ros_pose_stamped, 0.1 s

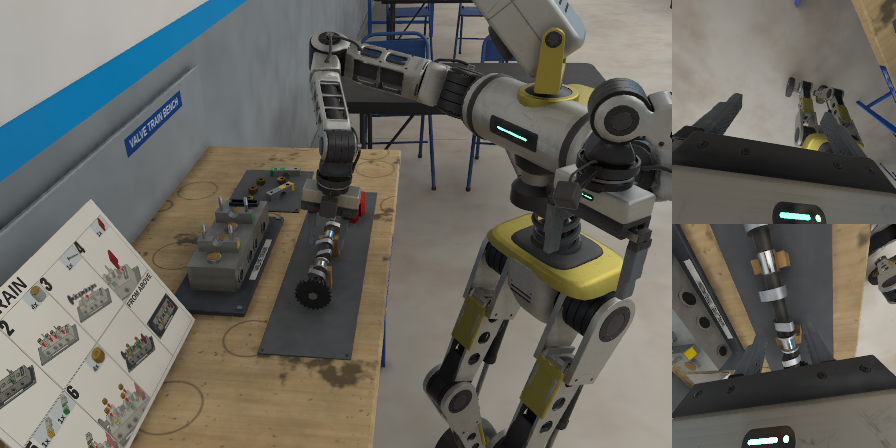R 383 -210 93, 13 -9 -99, -81 57 -16, 51. L 257 311 292, 0 0 -100, 0 -100 0, 110. Base. Camera 833 748 745, -38 -77 -50, -89 46 -4
right_pose: {position: {x: 0.3831, y: -0.2102, z: 0.0927}, orientation: {x: -0.459, y: 0.885, z: -0.069, w: 0.037}}
right_gripper: {position: 0.0505}
left_pose: {position: {x: 0.2572, y: 0.3111, z: 0.2916}, orientation: {x: -1.000, y: 0.000, z: 0.000, w: 0.000}}
left_gripper: {position: 0.1100}
base: {forward: 0.0000, left: 0.0000, turn_left: 0.000}

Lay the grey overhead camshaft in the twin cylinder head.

right_pose: {position: {x: 0.3848, y: -0.2107, z: 0.0837}, orientation: {x: -0.459, y: 0.885, z: -0.069, w: 0.036}}
left_pose: {position: {x: 0.2573, y: 0.3108, z: 0.2918}, orientation: {x: -1.000, y: 0.000, z: 0.000, w: 0.000}}
base: {forward: -0.0003, left: 0.0000, turn_left: 0.000}
